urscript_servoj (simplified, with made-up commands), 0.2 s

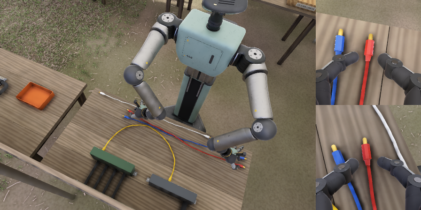R joints 85 2 -143 92 -79 1 11, 392 -269 886, -12 -67 -73, -99 17 1, 25, tips 0 -23 145, 23 102 129, 0 20 147, -23 102 130. L joints 86 32 -147 98 -77 -17 -5, 363 478 886, -17 68 -71, 97 22 -1, 26, tips 0 22 145, 23 -102 130, 0 -21 147, -23 -99 132. Torso joints 879. Base. Camera 941 143 2148, -46 -20 -86, -49 87 6
right: servoj([1.4910, 0.0414, -2.4920, 1.6102, -1.3826, 0.0260, 0.1855])
right: rq_move(204)
right: set_thumb([0.000, -0.023, 0.145])
right: set_index([0.023, 0.102, 0.129])
right: set_middle([0.000, 0.020, 0.147])
right: set_ring([-0.023, 0.102, 0.130])
left: servoj([1.5055, 0.5660, -2.5620, 1.7035, -1.3411, -0.3036, -0.0814])
left: rq_move(203)
left: set_thumb([0.000, 0.022, 0.145])
left: set_index([0.023, -0.102, 0.130])
left: set_middle([0.000, -0.021, 0.147])
left: set_ring([-0.023, -0.099, 0.132])
set_torso([0.879])
set_base([0.000, 0.000, 0.0000])

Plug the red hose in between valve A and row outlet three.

right: servoj([1.4501, 0.0574, -2.5263, 1.5745, -1.3460, -0.0094, 0.1663])
right: rq_move(205)
right: set_index([0.023, 0.102, 0.130])
right: set_middle([0.000, 0.020, 0.146])
right: set_ring([-0.023, 0.103, 0.129])
left: servoj([1.4576, 0.5885, -2.5633, 1.6516, -1.3041, -0.3386, -0.1246])
left: set_thumb([0.000, 0.023, 0.145])
left: set_ring([-0.023, -0.103, 0.129])
set_base([0.000, 0.000, 0.0004])
